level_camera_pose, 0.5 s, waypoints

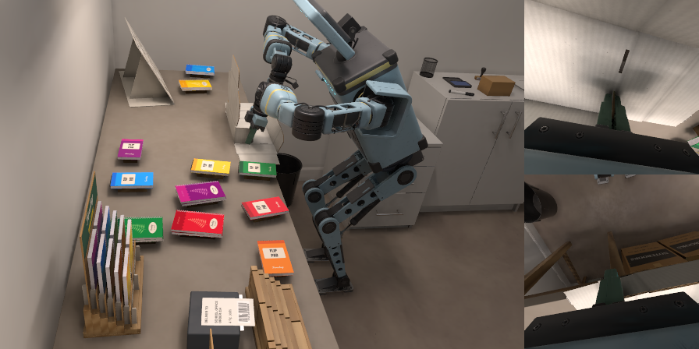R 115 850 1888, -16 99 -6, 19 -3 -98, 0. L 36 865 1608, -28 96 -6, 19 -1 -98, 3. Base. Camera 882, 6 53 84, 99 -10 0
R529713722484599494519497402000 L509716652472596494519499402003 B500500500

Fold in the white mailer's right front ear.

R513711714498598481519482403000 L510721652475597495518499402000
